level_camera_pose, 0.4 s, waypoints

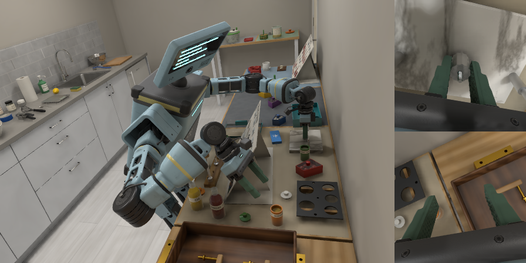R 86 573 711, 54 78 -32, -49 -1 -87, 64. L 407 773 1306, -1 100 0, 31 1 95, 24. Base. Camera 1682, -8 45 89, 98 17 0
R522643428554578468451499413064 L602693576499600500531501595024 B500500500

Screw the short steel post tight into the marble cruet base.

L602693576499600499565502576021
